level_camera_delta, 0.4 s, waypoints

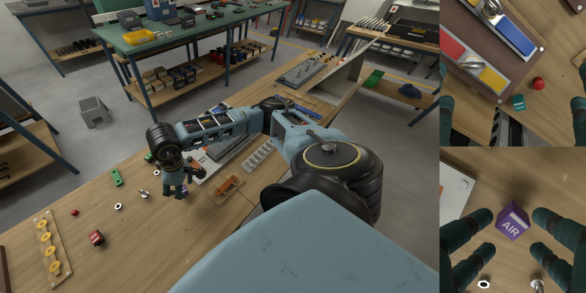R -124 502 241, 0 100 0, -25 0 -97, 33, tips 18 -25 131, 19 25 131, -19 25 131, -19 -25 131. L -482 364 -155, 0 100 0, 4 0 100, 112, tips 19 66 131, 19 -66 131, -19 -66 131, -19 66 131. Base. Head -45 51. Camera 1447, 0 78 63, 100 0 0

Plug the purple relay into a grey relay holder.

R499508500500500500490t500505500i500494500m500496500r500505500 L500500500r500500500 B500500500
